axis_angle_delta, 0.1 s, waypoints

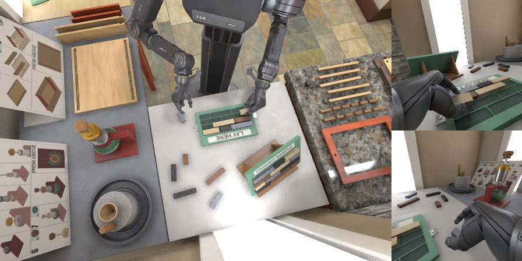R 388 -47 69, 37 51 -77, 88 -47 11, 19, tips 13 17 105, 13 62 105, 5 36 62, -8 34 55, -18 33 50. L 310 211 49, 52 -40 -75, -83 -46 -33, 9, tips 13 -24 104, 13 -54 105, 6 -38 53, -8 -35 47, -18 -35 43. Base. Camera 718 96 938, -27 -8 -96, -29 96 0

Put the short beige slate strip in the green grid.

right position: 0.4 -3.1 -1.3; rotation: 0.28 0.09 -0.96 11.5; gripper: 1.9; thumb: 0.0 0.0 0.0; index: -0.1 0.0 0.1; middle: 0.0 0.0 0.0; little: 0.0 0.0 0.0
left position: 0.1 0.0 0.0; rotation: 0.30 0.32 0.90 0.1; gripper: 0.0; thumb: 0.1 -1.1 -0.3; index: 0.1 1.1 -0.4; middle: 0.0 0.0 0.0; ring: 0.0 0.1 0.0; little: 0.1 0.1 0.1
base: 0.0 0.0 -0.1
